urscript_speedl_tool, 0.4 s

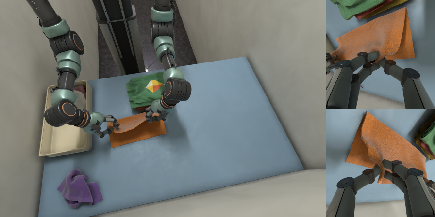R -223 668 194, 43 90 5, 57 -32 75, 0, tips 0 -7 142, 12 10 146, -12 10 145. L -47 657 236, -40 91 -10, 91 39 -15, 0, tips 0 3 144, 12 -12 144, -12 -7 148. Base. Camera 760, 0 92 40, 100 0 0

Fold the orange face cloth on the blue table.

speedl(in_tool([-0.008, -0.035, 0.055, 0.02, 0.12, -0.02]), a=5) # right
rq_move(255) # right
set_thumb([0.000, 0.000, 0.000]) # right
set_index([0.000, 0.000, 0.000]) # right
set_middle([0.000, 0.000, 0.000]) # right
speedl(in_tool([-0.022, 0.037, 0.057, -0.06, -0.01, -0.02]), a=5) # left
rq_move(255) # left
set_thumb([0.000, 0.000, 0.000]) # left
set_index([0.000, 0.000, 0.000]) # left
set_middle([0.000, 0.000, 0.000]) # left
set_base([0.000, 0.000, 0.000])
